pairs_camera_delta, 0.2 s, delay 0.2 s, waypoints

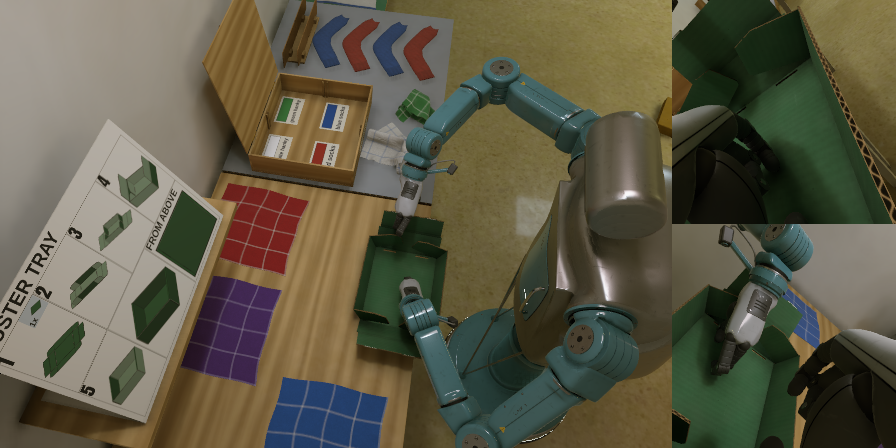R 176 4 1306, -6 61 79, -39 71 -58, 26, tips 16 19 107, 16 75 108, 6 44 74. L 193 216 1340, -1 51 86, 8 86 -50, 27, tips 16 -18 106, 16 -76 107, 6 -44 74. Base. Camera 1256, 0 -52 -85

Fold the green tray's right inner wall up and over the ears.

R: position x=+20 y=-70 z=+19 rotation rx=-8.9 ry=-1.2 rz=+5.0 grip=+1 thumb thumb_x=+1 thumb_y=+0 thumb_z=+1 index index_x=+0 index_y=+0 index_z=+0 middle middle_x=+0 middle_y=+0 middle_z=+0 | L: position x=+0 y=+9 z=+9 rotation rx=-0.7 ry=+0.3 rz=-0.3 grip=+1 thumb thumb_x=+2 thumb_y=-1 thumb_z=+1 index index_x=-1 index_y=-2 index_z=+2 middle middle_x=+0 middle_y=+0 middle_z=+0 | base forward=+1 left=+0 turn_left=+0.0
